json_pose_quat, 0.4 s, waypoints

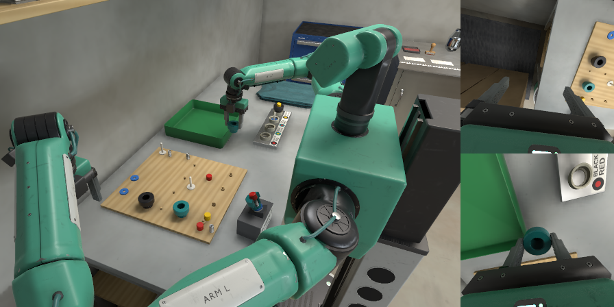R 472 -396 121, -1 0 -100, -100 6 1, 52. L 570 340 278, 1 0 -100, 0 -100 0, 110. Camera 118 619 767, 27 -75 -60, -94 -35 2
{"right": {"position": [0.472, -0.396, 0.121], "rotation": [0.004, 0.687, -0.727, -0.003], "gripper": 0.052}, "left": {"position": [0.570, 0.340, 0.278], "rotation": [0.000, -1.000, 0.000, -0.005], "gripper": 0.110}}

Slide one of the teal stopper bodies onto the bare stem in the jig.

{"right": {"position": [0.404, -0.538, 0.121], "rotation": [0.005, 0.686, -0.727, -0.003], "gripper": 0.044}, "left": {"rotation": [0.001, -1.000, 0.000, -0.005]}}
